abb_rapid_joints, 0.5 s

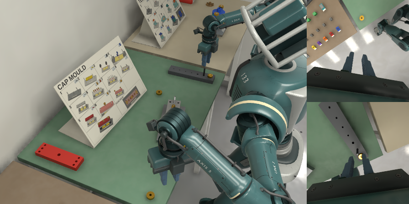R joints 118 81 -123 125 -89 84 -122, 347 -345 105, 0 0 -100, -27 -96 0, 24. L joints 72 112 -40 117 113 -116 -33, 220 479 302, 0 0 -100, -72 -70 0, 24. Torso joints 400. Base. Camera 61 967 1046, 29 -68 -68, -92 -40 1
T_ROB_R: MoveAbsJ [118.5,80.6,-123.0,124.5,-88.9,83.6,-121.6], vmax, fine, tool0;
T_ROB_R: g_MoveTo 23.7;
T_ROB_L: MoveAbsJ [72.0,112.0,-39.8,116.5,112.9,-115.8,-32.9], vmax, fine, tool0;
T_ROB_L: g_MoveTo 24.2;
Set_torso [399.5];
Set_base [0.0,0.0,0.0];

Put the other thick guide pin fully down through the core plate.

T_ROB_R: MoveAbsJ [115.6,79.7,-124.2,124.0,-91.4,80.4,-121.1], vmax, fine, tool0;
T_ROB_L: MoveAbsJ [72.0,111.9,-39.8,116.5,112.9,-115.8,-32.9], vmax, fine, tool0;
Set_base [-0.1,-0.1,0.0];
